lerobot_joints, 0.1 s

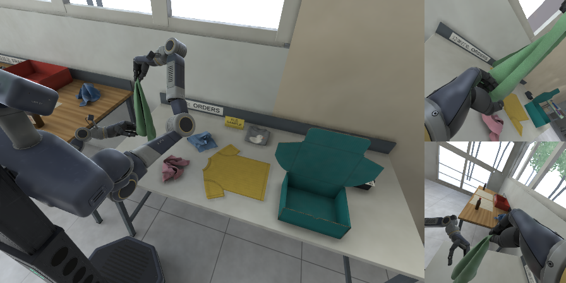R joints 15 101 -37 46 109 -99 -26, 522 -20 482, -18 38 -91, 20 92 34, 0, tips 14 40 126, 21 51 126, 3 50 126, -13 47 121, -28 49 110. L joints 47 6 -50 116 62 -56 39, 457 6 220, 5 -99 -14, -100 -5 0, 32, tips 15 -23 124, 21 -70 125, 4 -71 125, -13 -71 122, -28 -73 109. Torso joints 546. Base. Camera -229 -618 923, 72 23 -66, 33 -94 4
{"right_j1.pos": 14.8, "right_j2.pos": 101.3, "right_j3.pos": -36.6, "right_j4.pos": 46.2, "right_j5.pos": 109.2, "right_j6.pos": -98.7, "right_j7.pos": -26.1, "right_grip.pos": 0, "right_thumb_x.pos": 13.6, "right_thumb_y.pos": 40.3, "right_thumb_z.pos": 125.5, "right_index_x.pos": 21.5, "right_index_y.pos": 50.6, "right_index_z.pos": 125.7, "right_middle_x.pos": 3.4, "right_middle_y.pos": 50.0, "right_middle_z.pos": 125.9, "right_ring_x.pos": -12.8, "right_ring_y.pos": 46.9, "right_ring_z.pos": 121.2, "right_little_x.pos": -27.7, "right_little_y.pos": 49.1, "right_little_z.pos": 109.6, "left_j1.pos": 46.6, "left_j2.pos": 6.4, "left_j3.pos": -50.1, "left_j4.pos": 116.4, "left_j5.pos": 61.7, "left_j6.pos": -55.6, "left_j7.pos": 39.1, "left_grip.pos": 34, "left_thumb_x.pos": 15.0, "left_thumb_y.pos": -22.9, "left_thumb_z.pos": 124.4, "left_index_x.pos": 20.8, "left_index_y.pos": -70.1, "left_index_z.pos": 125.4, "left_middle_x.pos": 4.2, "left_middle_y.pos": -70.7, "left_middle_z.pos": 125.4, "left_ring_x.pos": -12.8, "left_ring_y.pos": -70.6, "left_ring_z.pos": 122.0, "left_little_x.pos": -27.9, "left_little_y.pos": -72.6, "left_little_z.pos": 109.5, "t1.pos": 546.4, "forward.pos": 0.0, "left.pos": 0.0, "turn_left.pos": 0.0}

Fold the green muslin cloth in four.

{"right_j1.pos": 14.8, "right_j2.pos": 101.4, "right_j3.pos": -36.6, "right_j4.pos": 46.2, "right_j5.pos": 109.2, "right_j6.pos": -98.7, "right_j7.pos": -26.1, "right_grip.pos": 0, "right_thumb_x.pos": 16.1, "right_thumb_y.pos": 53.5, "right_thumb_z.pos": 121.0, "right_index_x.pos": 20.4, "right_index_y.pos": 43.3, "right_index_z.pos": 122.9, "right_middle_x.pos": 3.9, "right_middle_y.pos": 46.4, "right_middle_z.pos": 124.3, "right_ring_x.pos": -12.7, "right_ring_y.pos": 47.4, "right_ring_z.pos": 121.6, "right_little_x.pos": -27.6, "right_little_y.pos": 49.7, "right_little_z.pos": 109.5, "left_j1.pos": 45.2, "left_j2.pos": 6.5, "left_j3.pos": -50.7, "left_j4.pos": 116.7, "left_j5.pos": 59.8, "left_j6.pos": -54.2, "left_j7.pos": 40.7, "left_grip.pos": 34, "left_thumb_x.pos": 15.1, "left_thumb_y.pos": -22.6, "left_thumb_z.pos": 124.3, "left_index_x.pos": 20.8, "left_index_y.pos": -70.4, "left_index_z.pos": 126.2, "left_middle_x.pos": 4.1, "left_middle_y.pos": -71.3, "left_middle_z.pos": 125.2, "left_ring_x.pos": -12.8, "left_ring_y.pos": -71.2, "left_ring_z.pos": 122.0, "left_little_x.pos": -27.9, "left_little_y.pos": -72.5, "left_little_z.pos": 109.5, "t1.pos": 546.4, "forward.pos": 0.0, "left.pos": 0.0, "turn_left.pos": 0.0}
